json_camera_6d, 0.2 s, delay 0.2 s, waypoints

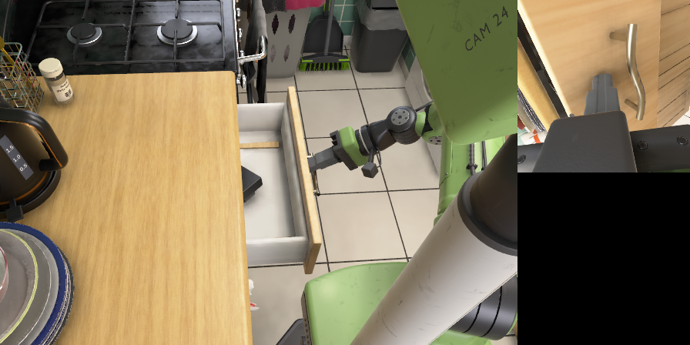R 121 -18 1030, -84 37 40, 53 46 71, 0. Camera 906, 3 -59 -81
{"arm": {"position": [0.121, -0.018, 1.030], "rotation": [-0.075, -0.807, 0.586, 0.534, 0.464, 0.707], "gripper": 0.000}}

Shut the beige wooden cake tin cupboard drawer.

{"arm": {"position": [0.033, -0.014, 1.023], "rotation": [-0.077, -0.806, 0.587, 0.528, 0.466, 0.710], "gripper": 0.000}}
